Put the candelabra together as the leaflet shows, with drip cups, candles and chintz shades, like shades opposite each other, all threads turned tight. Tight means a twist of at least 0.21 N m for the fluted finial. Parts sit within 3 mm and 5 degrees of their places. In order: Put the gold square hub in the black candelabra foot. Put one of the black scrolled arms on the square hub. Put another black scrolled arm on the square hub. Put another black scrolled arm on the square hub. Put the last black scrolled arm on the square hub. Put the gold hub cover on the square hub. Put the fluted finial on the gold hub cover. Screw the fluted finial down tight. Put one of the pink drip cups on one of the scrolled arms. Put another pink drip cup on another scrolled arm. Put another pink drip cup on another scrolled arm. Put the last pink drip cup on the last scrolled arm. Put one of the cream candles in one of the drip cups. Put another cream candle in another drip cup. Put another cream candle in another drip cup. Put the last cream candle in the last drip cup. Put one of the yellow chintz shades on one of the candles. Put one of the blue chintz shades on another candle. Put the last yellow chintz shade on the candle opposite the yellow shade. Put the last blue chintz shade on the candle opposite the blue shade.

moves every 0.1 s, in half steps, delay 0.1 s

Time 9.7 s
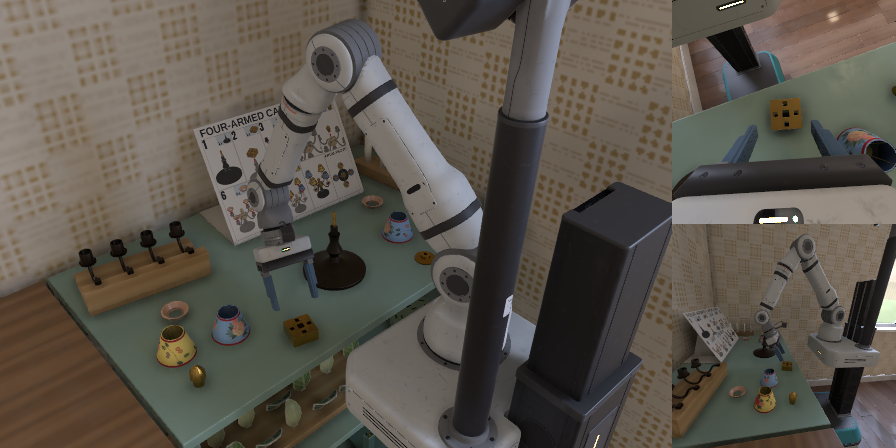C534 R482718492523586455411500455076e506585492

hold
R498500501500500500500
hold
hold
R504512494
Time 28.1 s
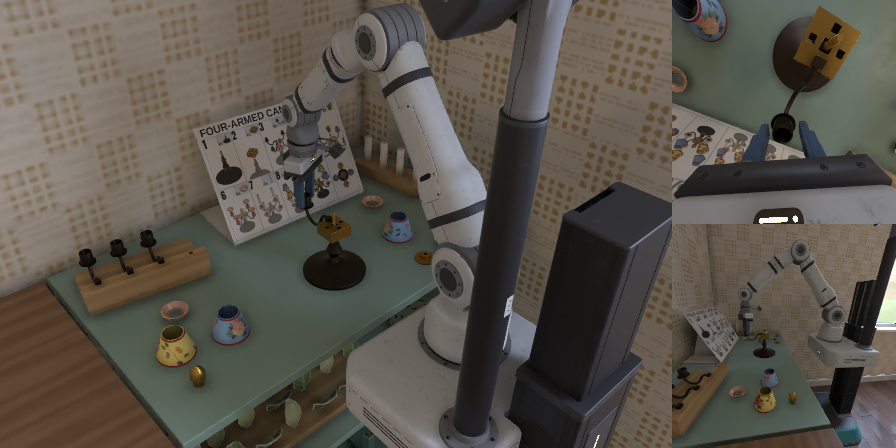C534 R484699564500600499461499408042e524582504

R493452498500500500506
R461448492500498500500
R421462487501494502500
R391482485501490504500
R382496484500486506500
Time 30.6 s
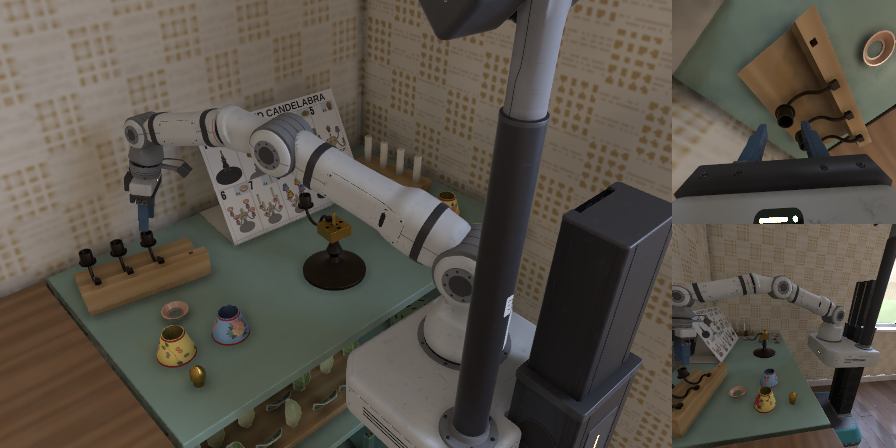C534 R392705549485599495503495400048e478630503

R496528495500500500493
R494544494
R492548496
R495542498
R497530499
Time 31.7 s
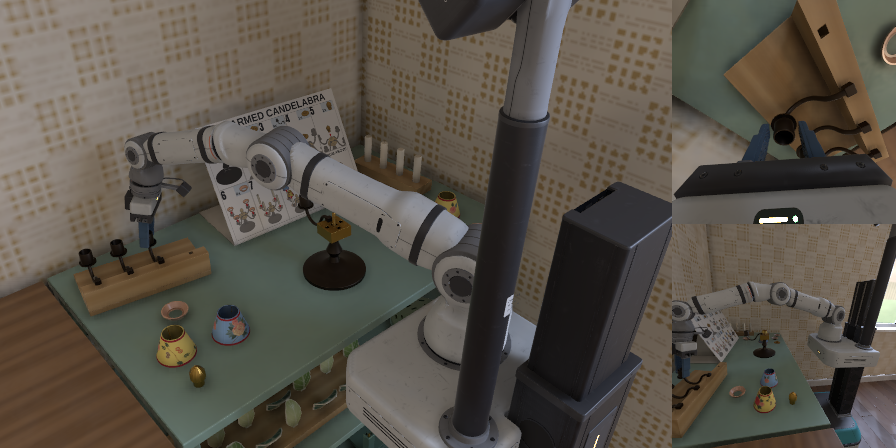C534 R391717548485599495503495400041e476637504

R502500499
hold
hold
hold
R500496500503500503500
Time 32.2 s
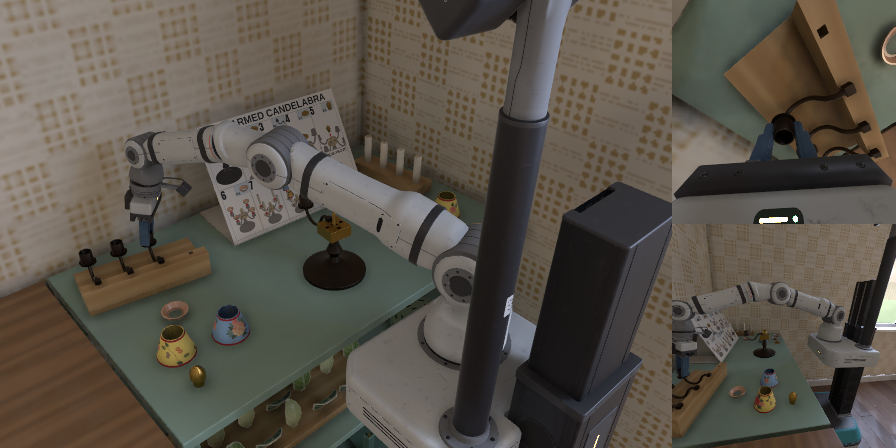C534 R391717548485599495503495400028e476637504

R502488499506500506500
R502476499
R502464499
R500456500502500499500
R506450500
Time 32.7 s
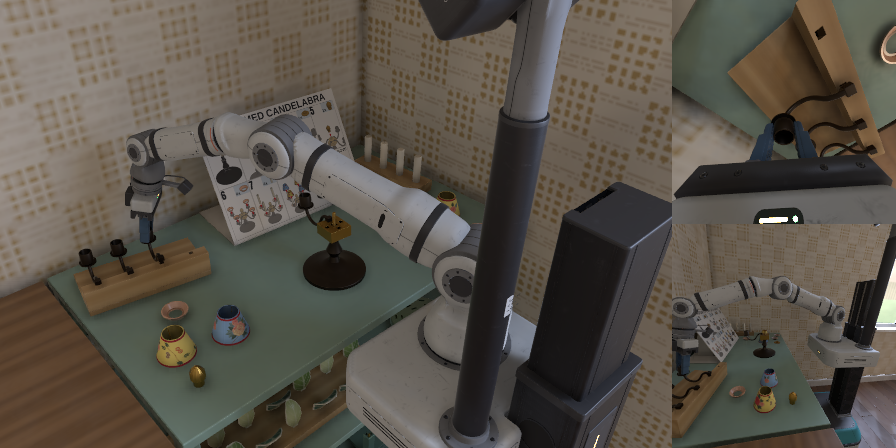C534 R391712548483598498503499400028e478629502

R532442501500502500500
R565440505500506500500
R596446507500512500500
R610456506499518498500
R617464508499528498500
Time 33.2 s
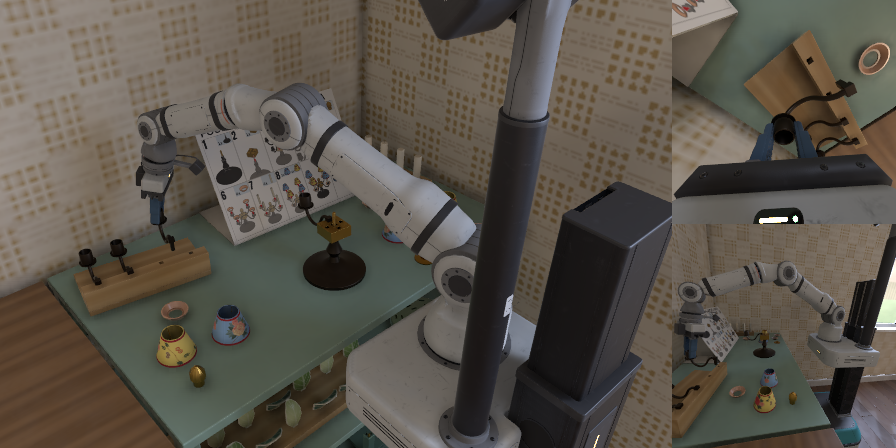C534 R402700549482598500499500400028e486612501

R617464508499534498500
R617464508499538498500
R615464507499538498500
R615466509497540499500
R617466508497540499500
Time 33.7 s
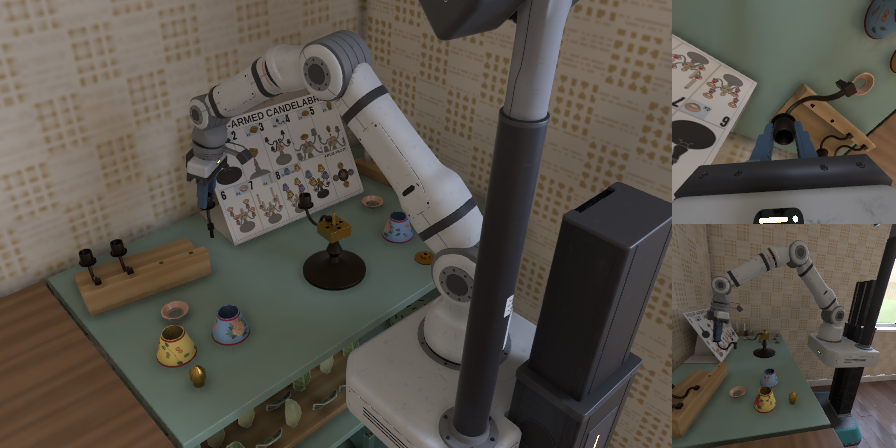C534 R433691552484599505468500405028e508586496

R617466508499540498500
R617466508499540498500
R615464509499540498500
R617464508499540498500
R617464508499540496500
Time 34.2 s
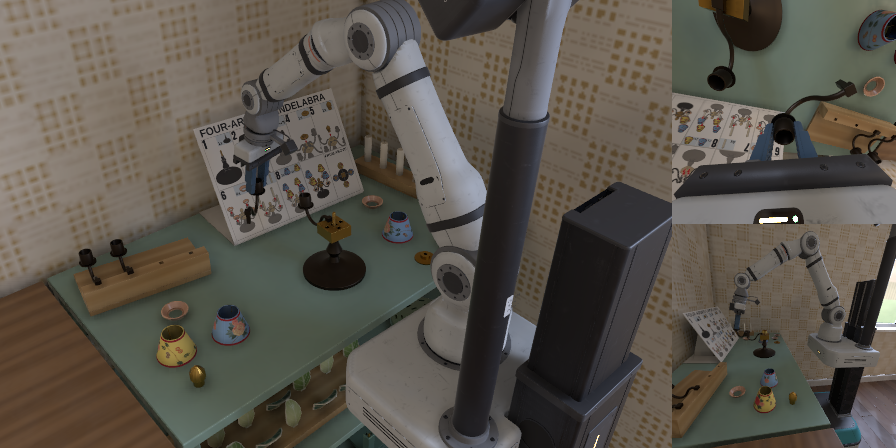C534 R463682554487599510437499422028e526573490

R617466508499540498500
R615466509499542498500
R617466508499542498500
R617464508499540498500
R617466508499540498500
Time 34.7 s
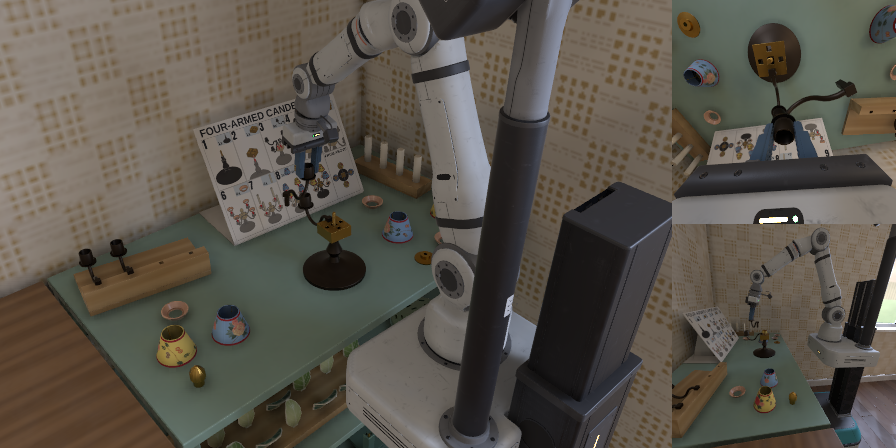C534 R492674556492599513414500449028e542566481

R617470508499540498500
R617482508497538499500
R604518508497534499500
R585556506499530498500
R550586504499522498500
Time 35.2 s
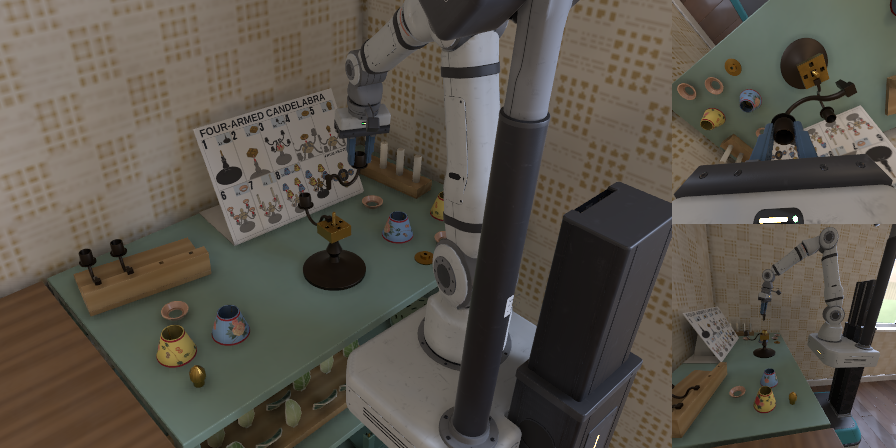C534 R520672558497599514402500479028e550564478

R523594500499514498500
R506578500
R500552500500502500500
R500522500
hold
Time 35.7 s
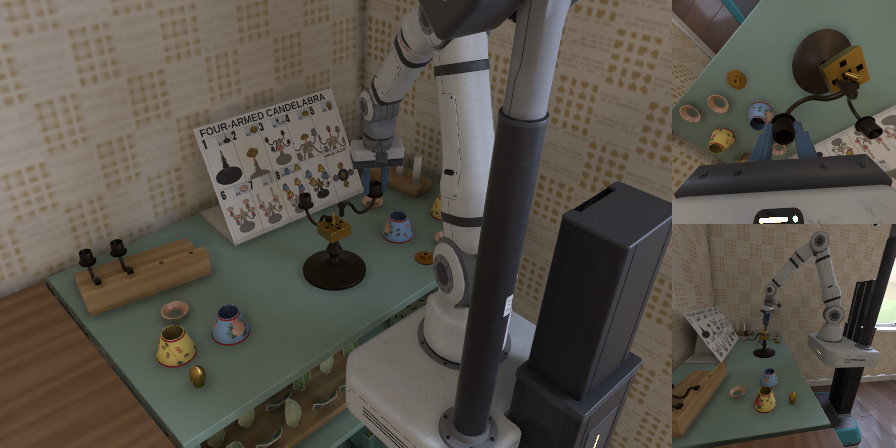C534 R524690558499599514401501488028e547567487

R500500500
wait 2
R497502503
R495506504
R495508504
R498508501
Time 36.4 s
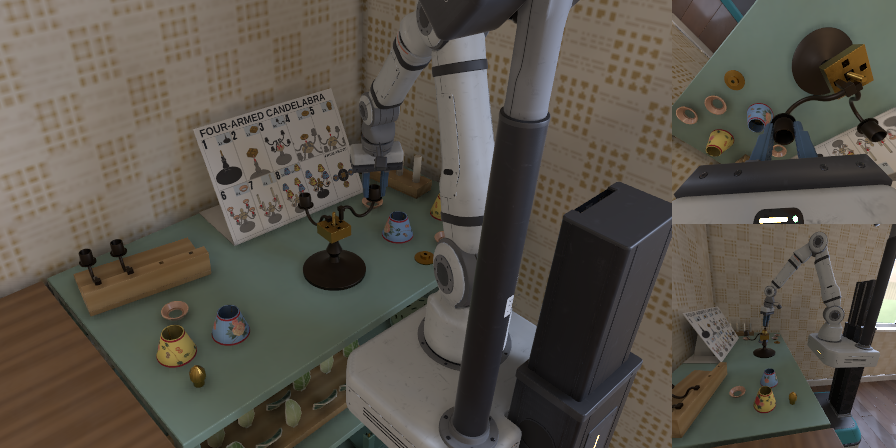C534 R524692559499599514401501488028e547568489

R500506500
R502506499
R502504499
hold
hold
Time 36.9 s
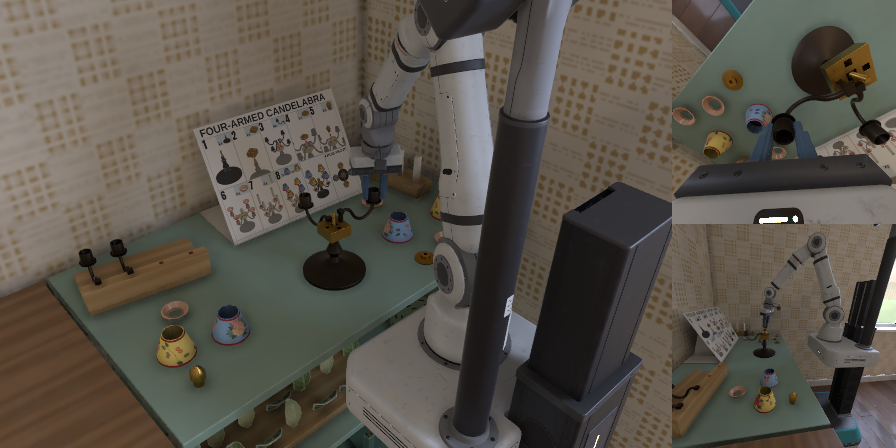C534 R524694559499599514401500488028e546568490

hold
R500500500
R500502500
R499506498
R499508498500502500500
R499510498
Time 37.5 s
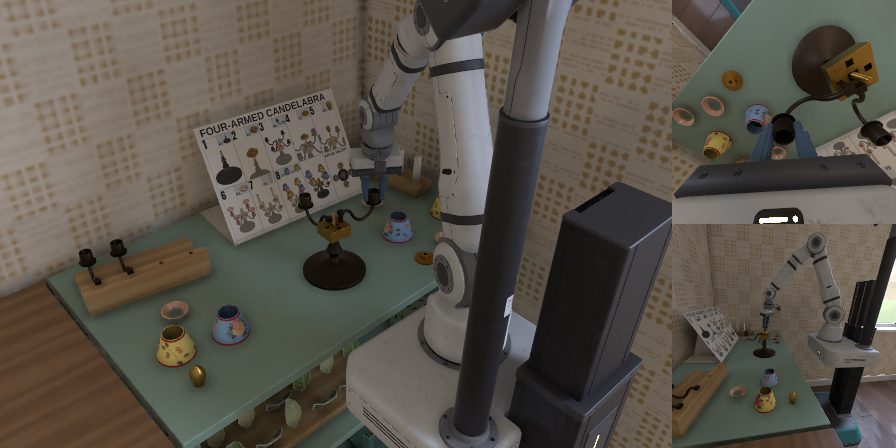C534 R524694559499599514401501488028e546568490

R501512497501502502500
R501512497
R499510498
R500510500
R500510500
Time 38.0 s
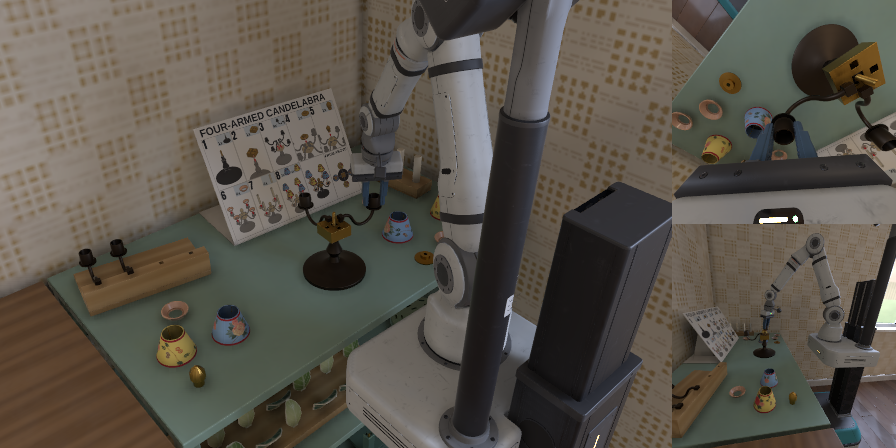C534 R524697558498599514401500489028e546569492

R500508500
hold
hold
R500500500500500500510
R500500500500500500514
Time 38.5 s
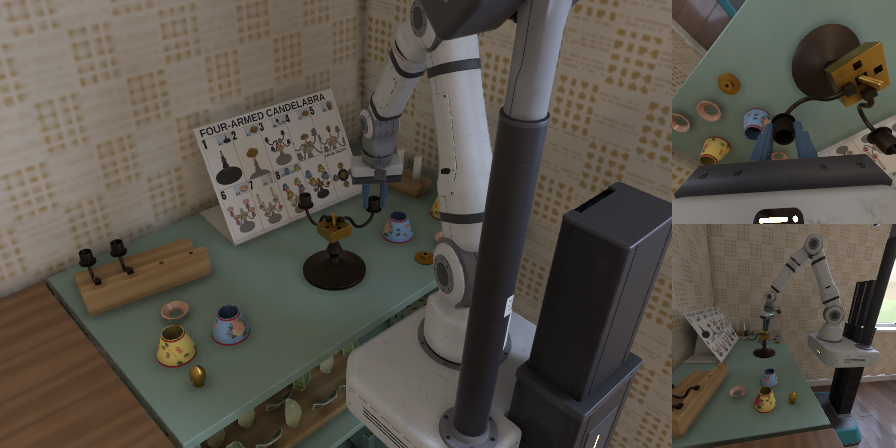C534 R524699558498599514401500489028e545570493

hold
hold
hold
R500494500
R501474496
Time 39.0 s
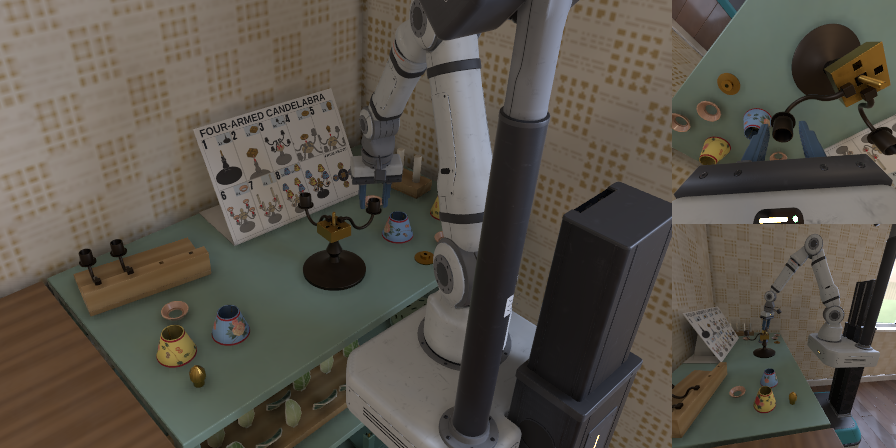C534 R524699558498599514401500489042e545570493

R495450493500500500506
R473432490498504501500
R444430490496506501500
R409454489494512500500
R390484489489518500500
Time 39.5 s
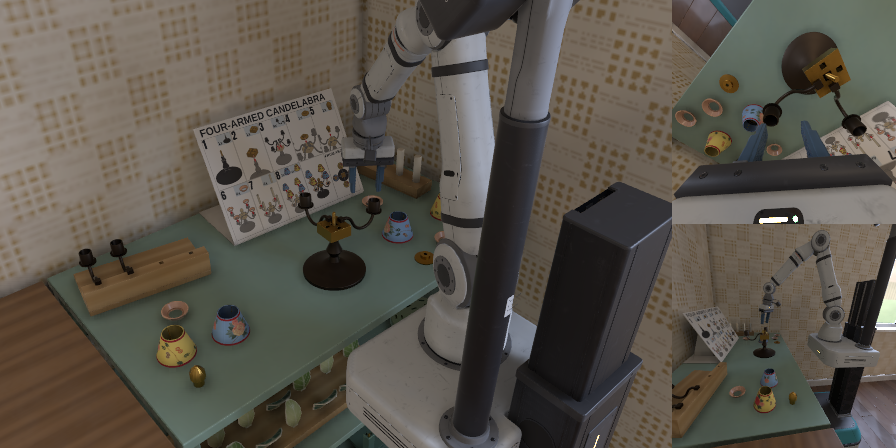C534 R514685556498599512400499493048e545566484

R380506491485524499500
R378514492481528500500
R380516489481532500500
R379516487482534502500
R377516488480534505500
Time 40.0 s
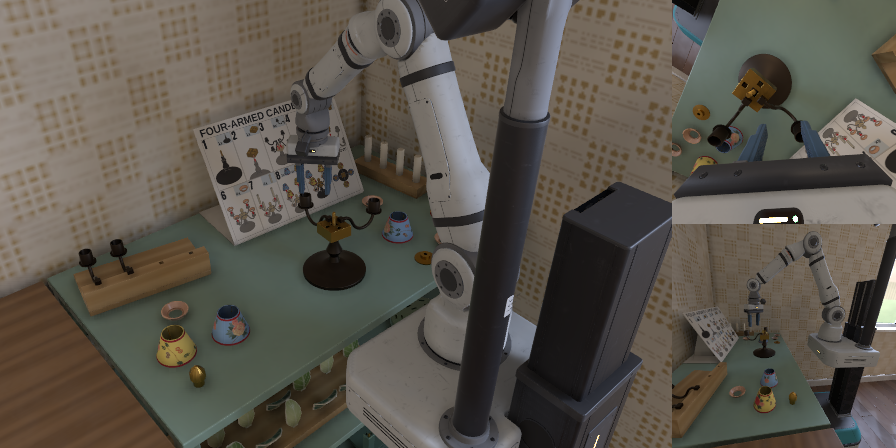C534 R487687553501600499401501515048e532572492

R377516488480532505500
R378516490481532507500
R376514490481534507500
R376514490480534509500
R376514490482534510500
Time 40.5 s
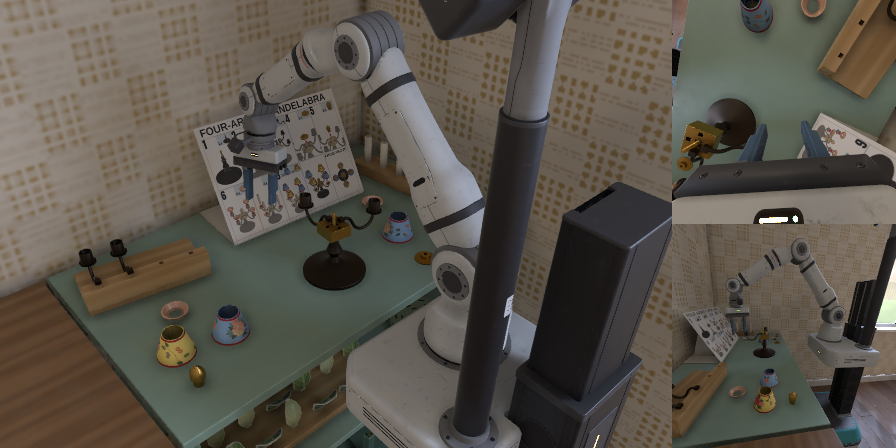C534 R456691550495598483409503542048e516584501

R376514490483532512500
R377512492483532512500
R375514493483534512500
R373514494484534514500
R373512494486534515500
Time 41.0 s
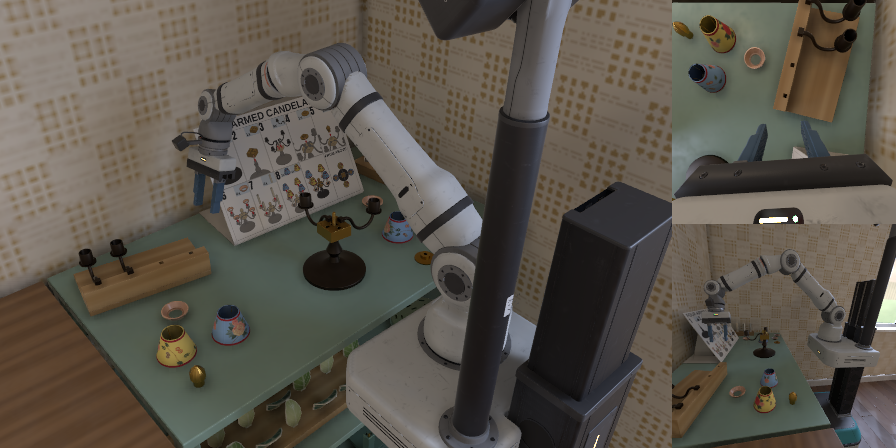C534 R425695547481594472425504566048e501599507

R375512495486534515500
R373514495488530515500
R375516495490526514500
R383522492493520511500
R396528492496514508500
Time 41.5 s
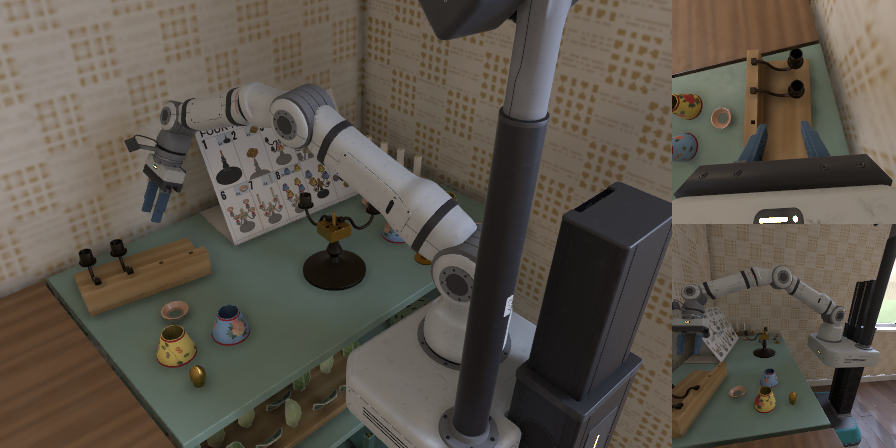C534 R394698545464588469443505582048e488618509

R423532493498508507500
R453530493499504504500
R480516496
hold
R499500503
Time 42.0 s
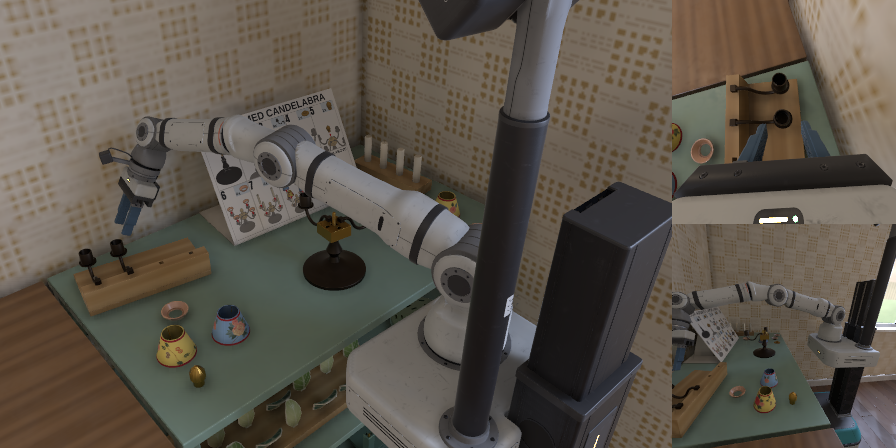C534 R380705543460586470447505585048e479639508

hold
hold
R496514495
R492528488502500499493
R485544482
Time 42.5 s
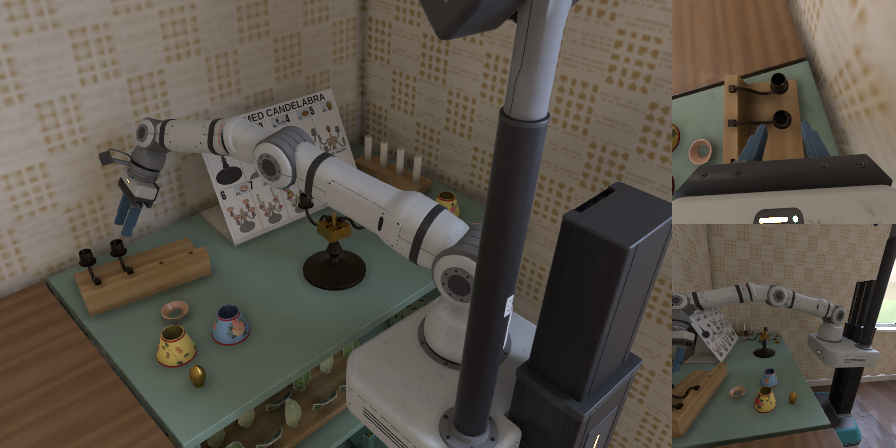C534 R379706543459586470447505585048e479639508

R483548481
R484542484
R486528490500502500460
R492514496
hold
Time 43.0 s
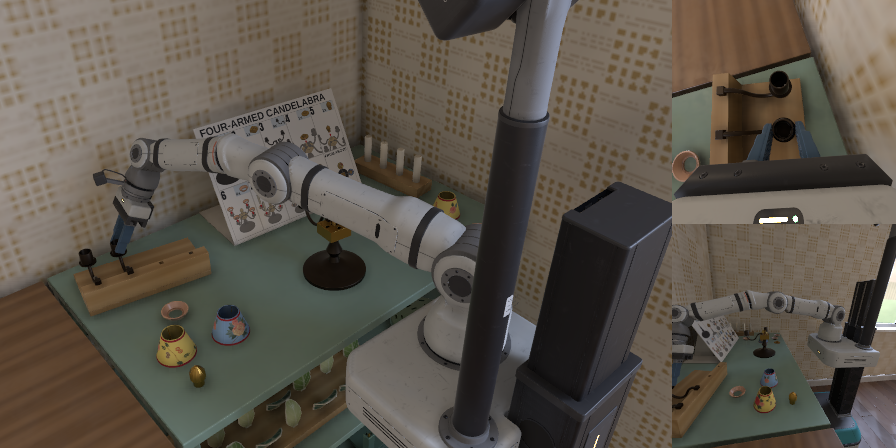C534 R376716539460587470448505585029e476647507

R500502500
hold
R500496500505500502500
R500490500506500506500
R500478500
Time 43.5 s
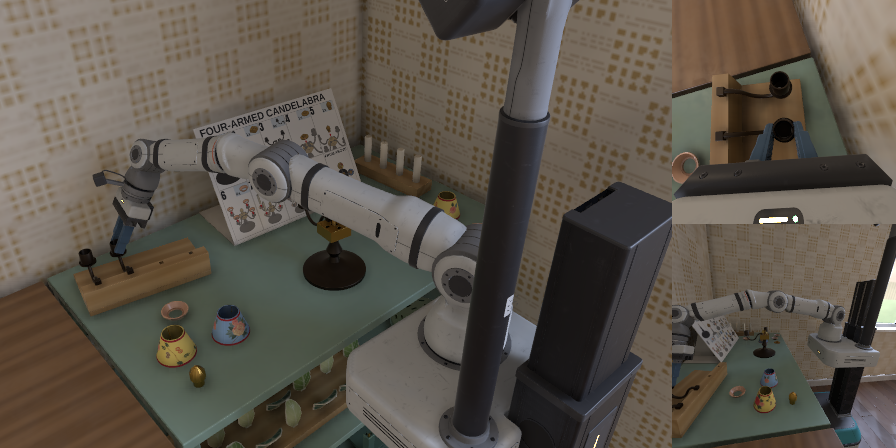C534 R376715539459587472448503585028e476645506

R500468500503500501500
R500456500
R506448500500498500500
R534446494500494500500
R566448488500486500500
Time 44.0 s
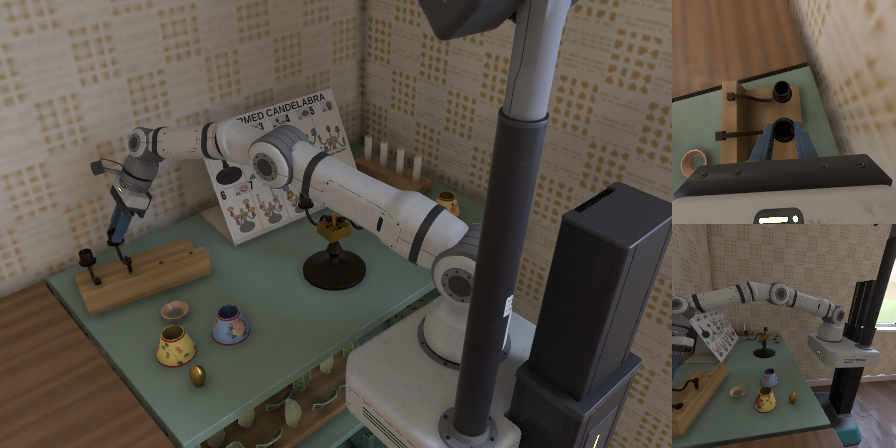C534 R378706538458587473446501584028e478633505

R595454482501472502500
R611464478500456500500
R617474476498444501500
R619476476497436499500
R621478477498434501500
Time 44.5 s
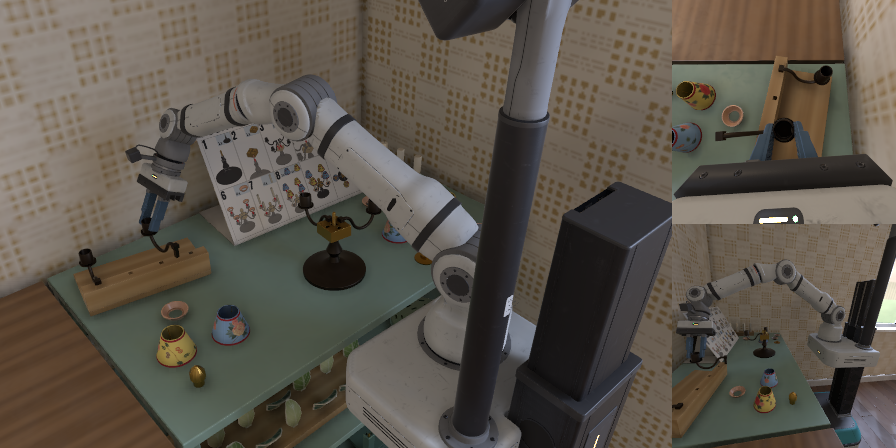C534 R401697534467586461423499564028e488613505

R622478479500434500500
R621476477500434500500
R622476479499432498500
R622476479497432499500
R623476483497432499500
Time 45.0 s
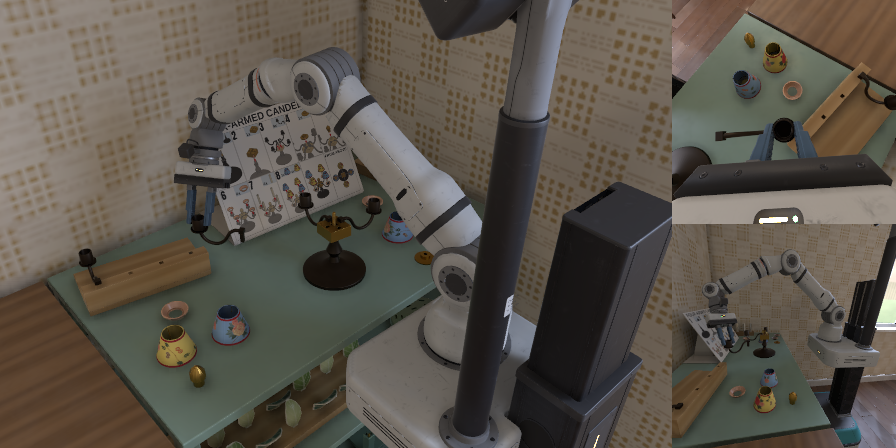C534 R431692529492586450401498512028e498600505

R623476483499434498500
R623476483499434498500
R621478483499436498500
R620480486497440499500
R612488486499452498500
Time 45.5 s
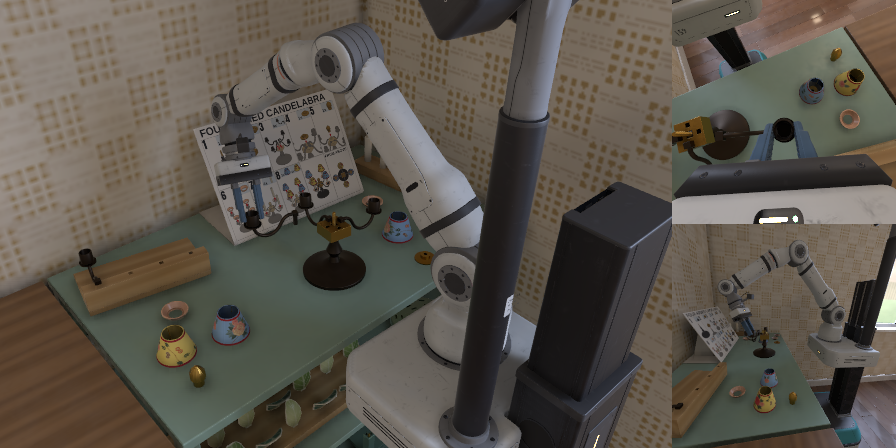C534 R461686524520586452409498458028e507589500

R598500489499466498500
R567514491499482498500
R537522496499492498500
R515518499
hold
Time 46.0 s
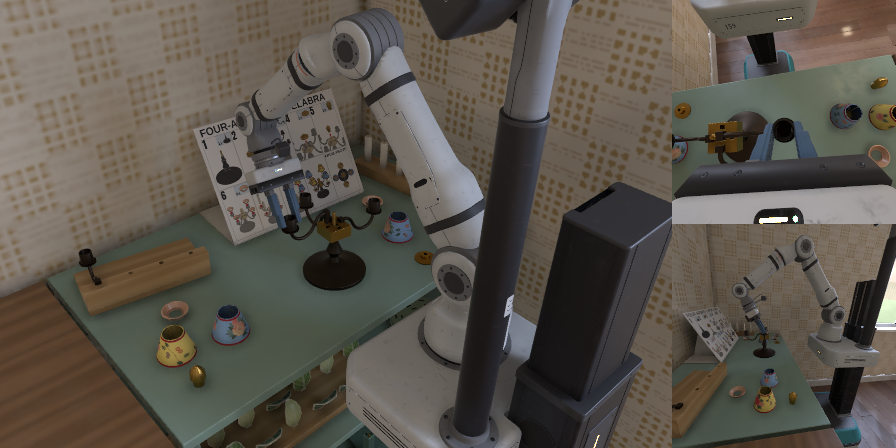C534 R479689522530585457420498440028e515582496

hold
hold
R498504505
R496508508
R498510505
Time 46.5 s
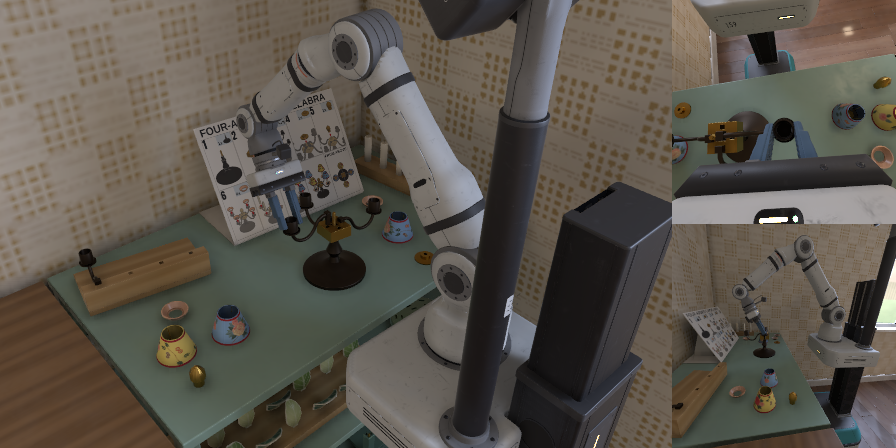C534 R479690523530585457420498440028e514583497

R498506501
R499506498
R500506500
hold
hold
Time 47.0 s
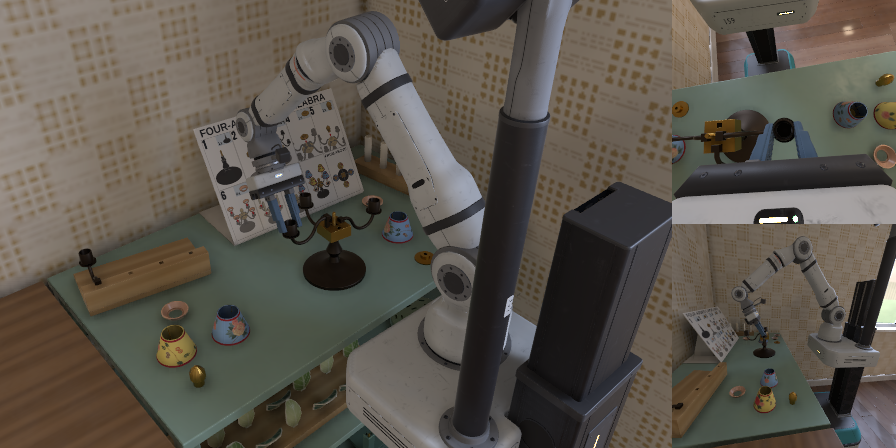C534 R478692523530585457419498441028e513583498

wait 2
R500502500
R499506503
R499508503500500500500
R499510503
R501512502
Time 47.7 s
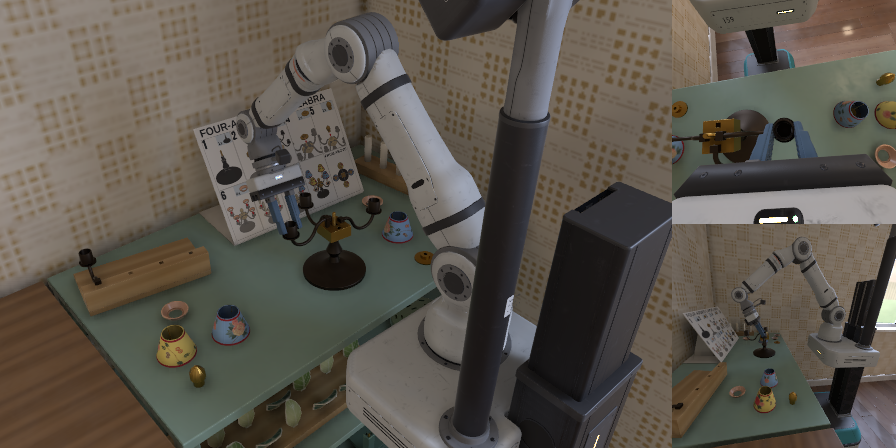C534 R478693523530585456419498441028e513584498

R501512502
R501510502
R501510502502500499500
R501512502
R501512502
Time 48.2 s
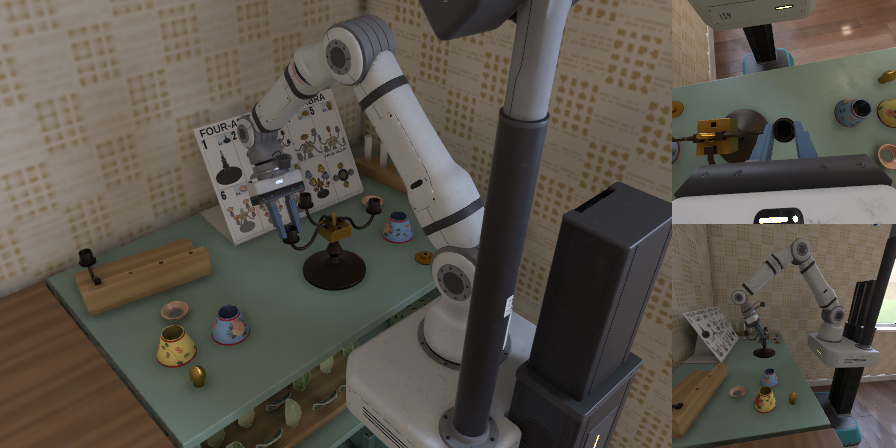C534 R478696523529585456419498442028e512585499

hold
hold
hold
R500500500500498500510
R498500501500500500514
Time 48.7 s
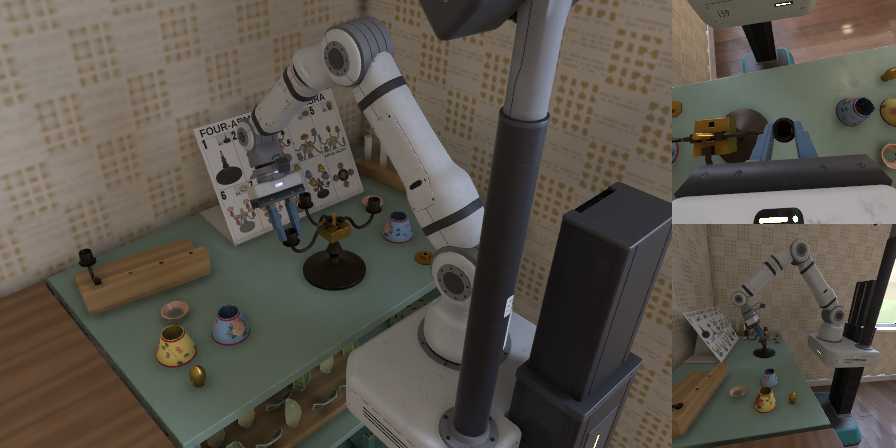C534 R478697523530585456419499442028e511586500

hold
hold
hold
R499496503
R493478511
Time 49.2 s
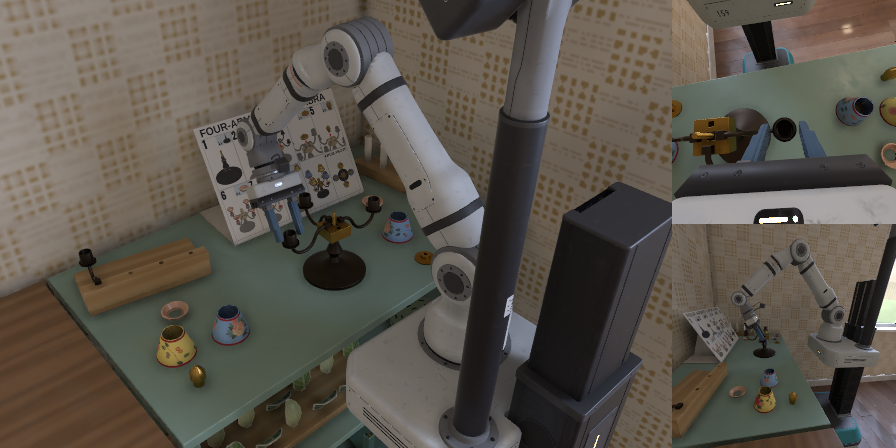C534 R478697523530585456419499442042e511586500

R482460521500500500506
R449460524500508500500
R414476520499518498500
R388496512499536496500
R379508506497552497500
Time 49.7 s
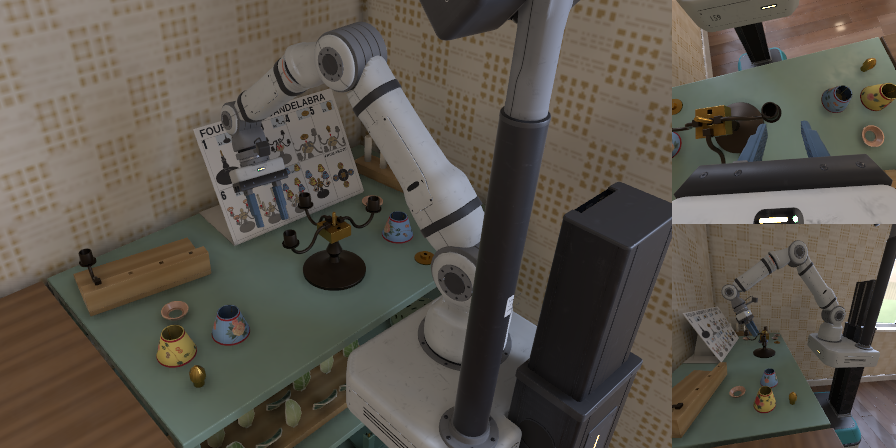C534 R466690528527585454414499449048e509589501

R378512502495566498500
R378514502495572498500
R379516504496574499500
R379516504496574499500
R377514507494574500500
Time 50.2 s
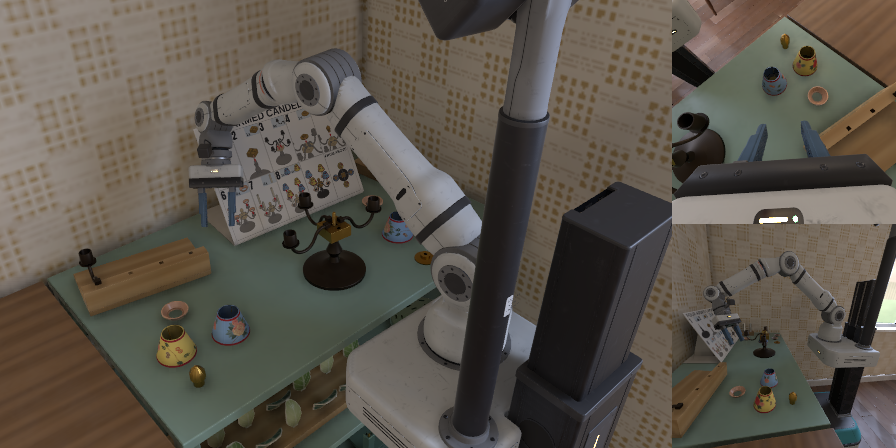C534 R435694529500582443400501503048e499602507

R377514507494574500500
R378514509494574502500
R379514511494574502500
R377516511495574504500
R377516513497574503500
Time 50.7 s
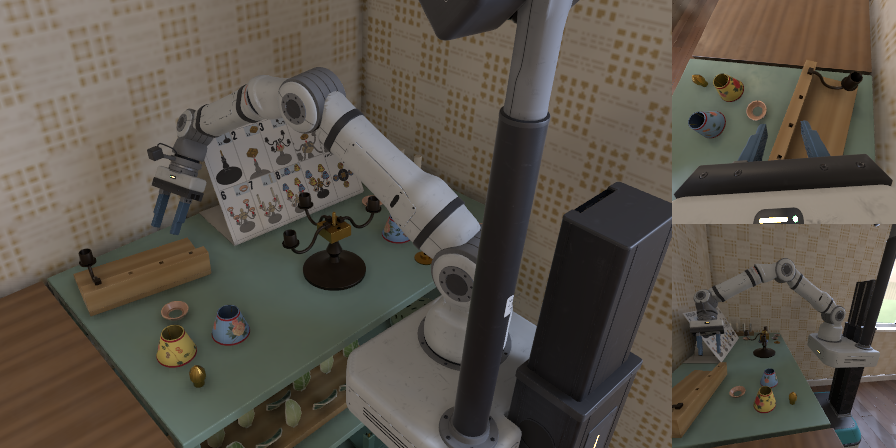C534 R402698531463579452424504565048e490612507

R377516513497574503500
R380516514497570503500
R385524510498556505500
R396528506498542505500
R424528501499524503500
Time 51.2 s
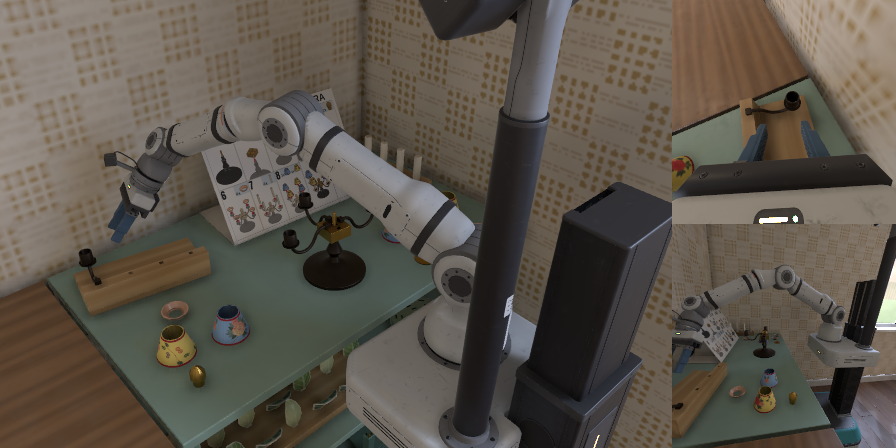C534 R373703533442578474466506594048e481623502

R451524498501512502500
R478514499
hold
R500500500
hold
hold
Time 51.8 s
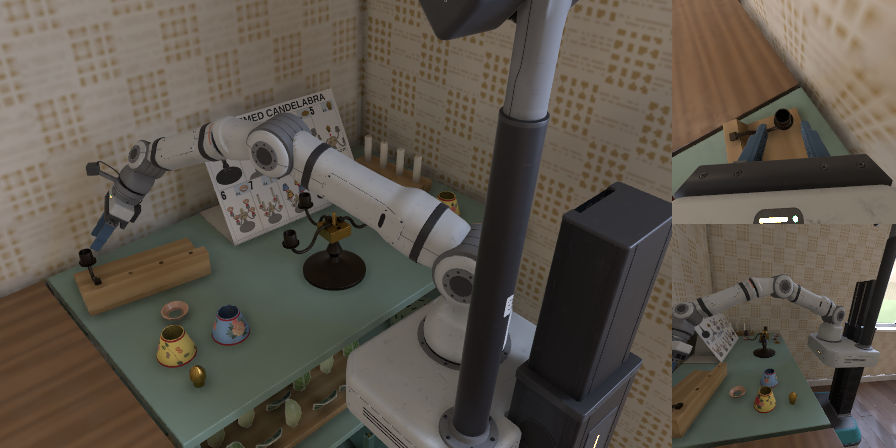C534 R367707533440577478471505595048e477629501

R492512496
R482522491500502500493
R475536488
R472538486
R476534491
R481524494500500500460
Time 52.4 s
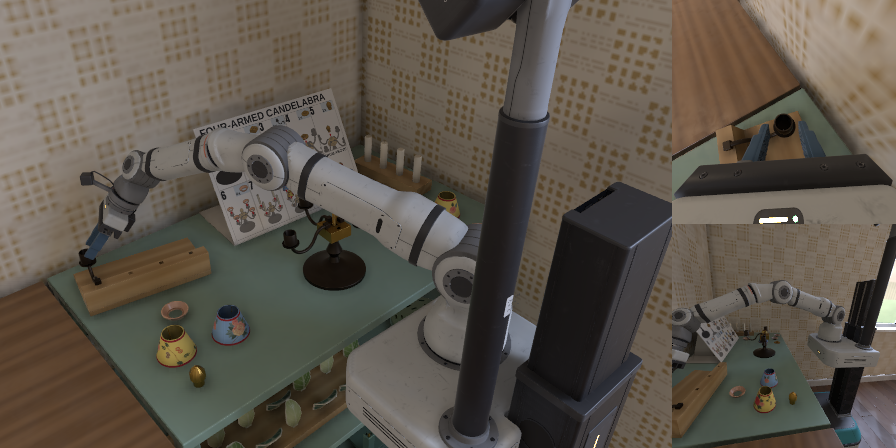C534 R362713530440577478472505596041e474639500

R490512497
hold
hold
R500498500
R499494498505500502500
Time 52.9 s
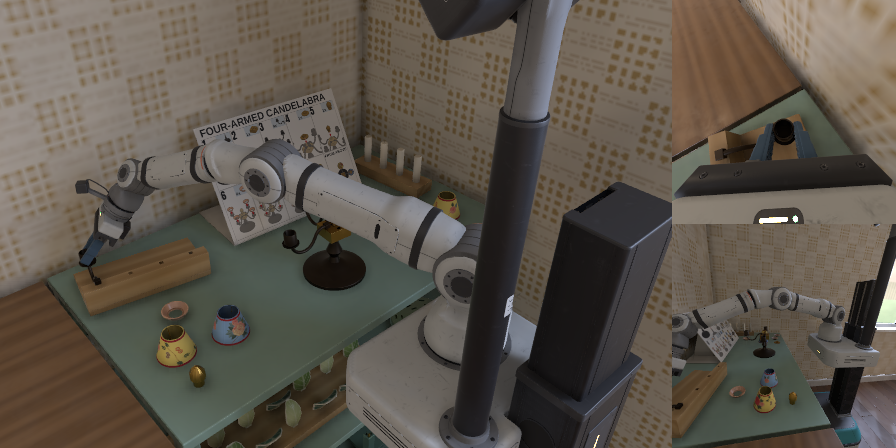C534 R360716530441577478472505596027e473642500

R499488498508500506500
R499476498
R500466500
R500454500
R508452499
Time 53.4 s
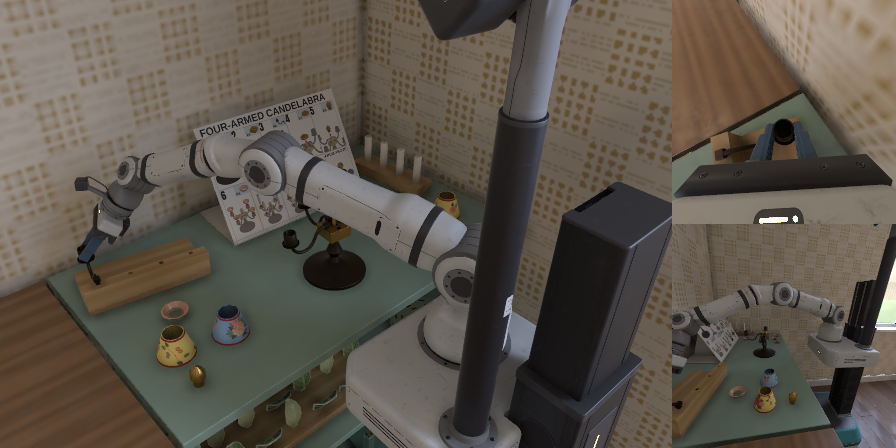C534 R360712530439577481471501596027e474636499

R535444496500496500500
R569442493500488500500
R599448487500476500500
R615460483500464500500
R620468479500450500500
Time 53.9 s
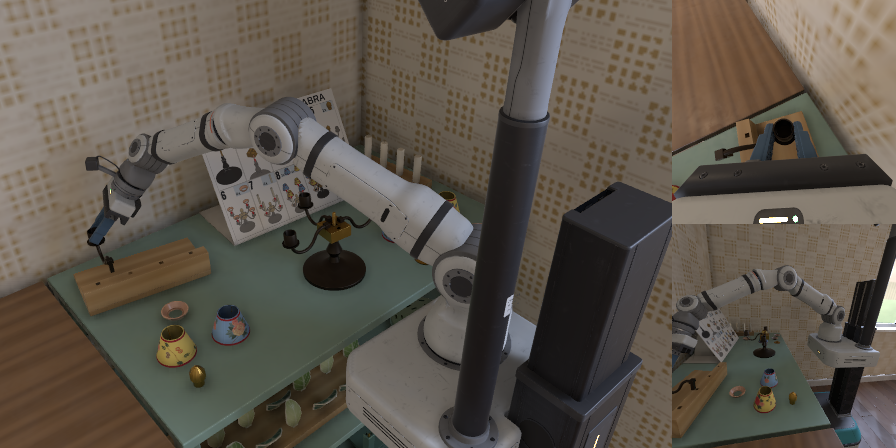C534 R375698528441576475461500592027e484613499

R624468478500438500500
R624470478499430498500
R622472479499426498500
R621472481497424499500
R621472481498424501500
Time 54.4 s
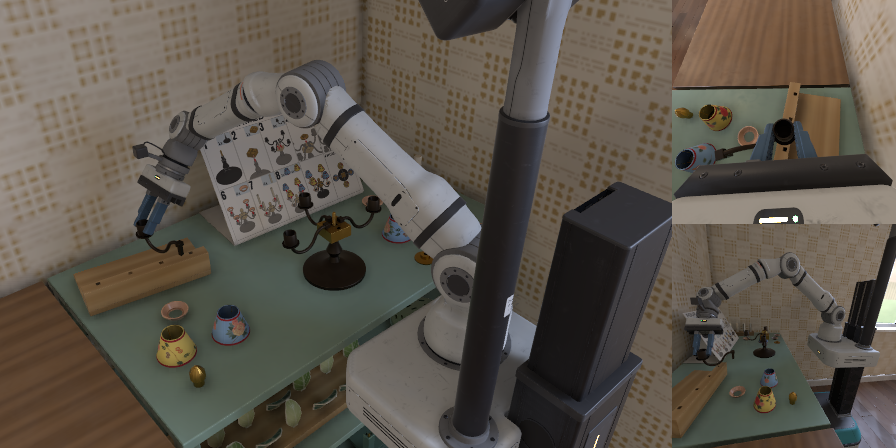C534 R404691523462576448419500559027e494604503

R622470485500424500500
R624470484500422500500
R624472486499422498500
R623472489499424498500
R624470491499424498500
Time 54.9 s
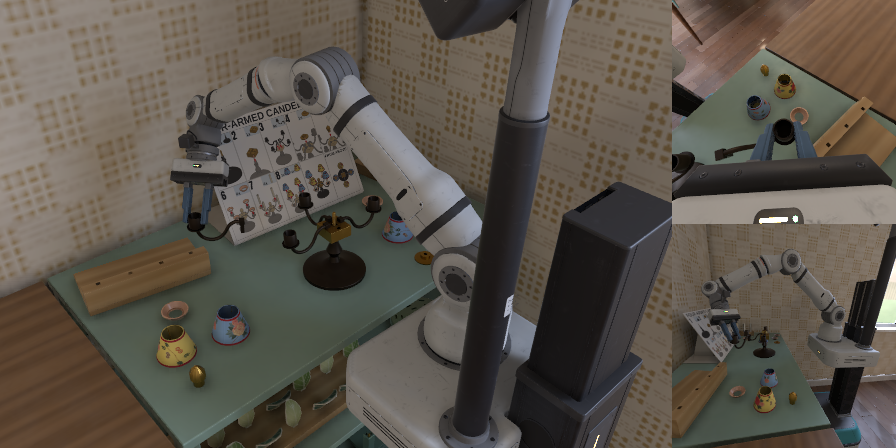C534 R431684519496576435400499504027e498599504

R624470491500424500500
R623470493500424500500
R621470494501424497500
R619470496501422497500
R619470496499422498500
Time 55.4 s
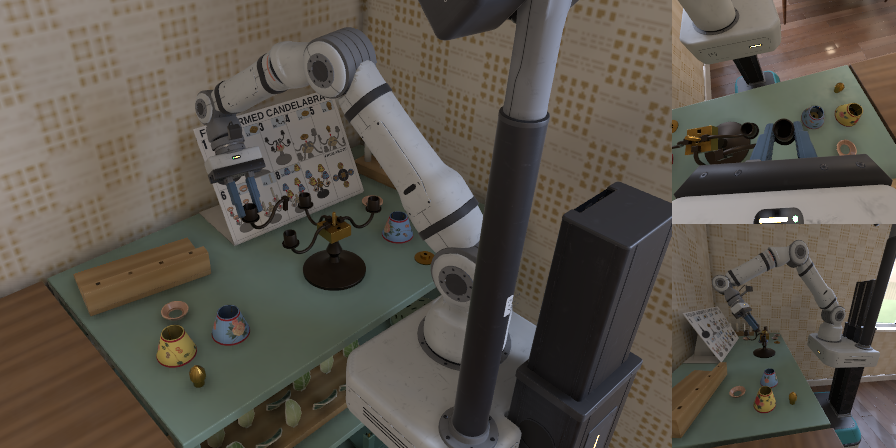C534 R462677518535576446417498444027e505589497

R618468499499424498500
R618468499500424500500
R614470500502424499500
R614470500502424499500
R613474503502424499500
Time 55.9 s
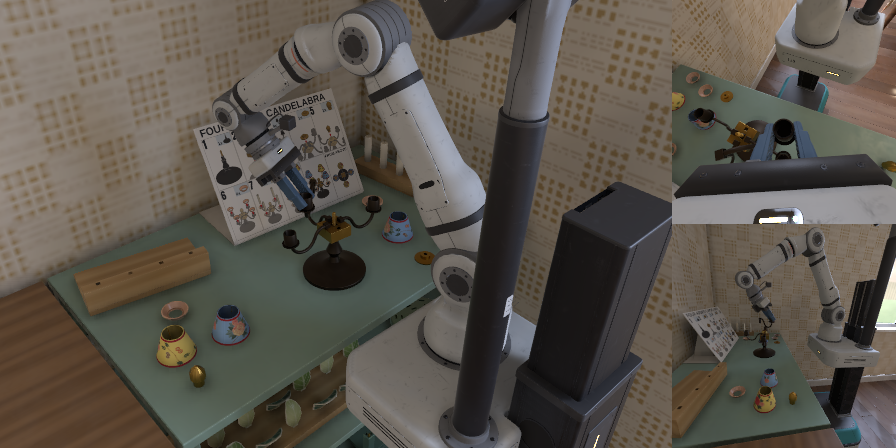C534 R494670517561577482474498403027e522571480

R613484501499426498500
R602518501499436498500
R583556501502446499500
R549586502502460499500
R520594502500472500500
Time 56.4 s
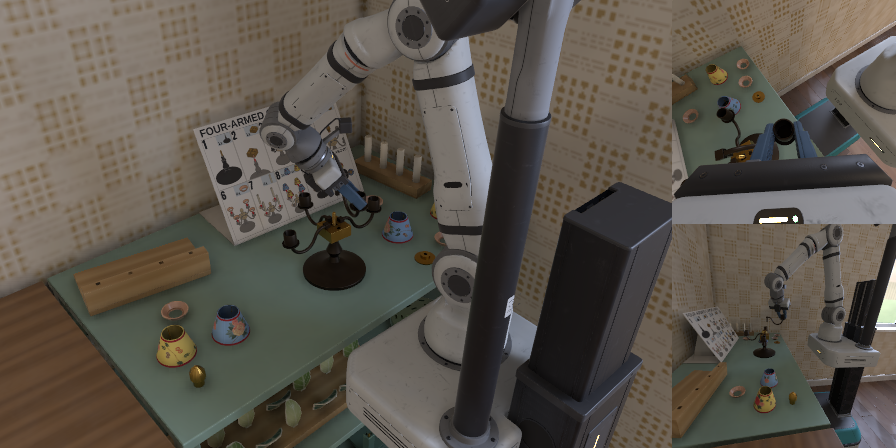C534 R518674517562577517528498404027e536564469

R503578501500486500500
R500554500500494500500
R500524500
R500508500
hold
